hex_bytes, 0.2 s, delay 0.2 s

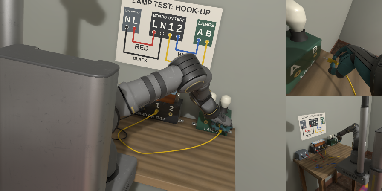R 381 553 1182, 10 88 46, 96 3 -27, 1, tips 14 28 90, 18 47 92, 6 38 53. Base. Camera 596, 5 35 93, 99 -13 0

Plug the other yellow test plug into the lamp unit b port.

800800800800800800FFF8007ED8067FA81380D800800800800800800
